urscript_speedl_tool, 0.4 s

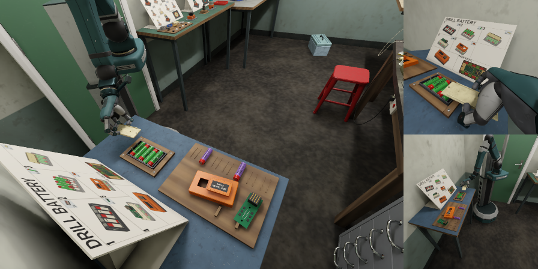R -327 463 482, 44 84 -30, -37 -13 -92, 25, tips 17 20 107, 16 75 107, 6 45 63. Base. Camera 522, -6 72 69, 100 8 0

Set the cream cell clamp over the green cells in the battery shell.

speedl(in_tool([-0.002, 0.001, -0.001, -0.01, -0.01, 0.00]), a=5)
rq_move(228)
set_thumb([0.000, 0.000, 0.000])
set_index([0.000, 0.000, 0.000])
set_middle([0.000, 0.000, 0.000])
set_base([0.277, -0.014, -0.272])
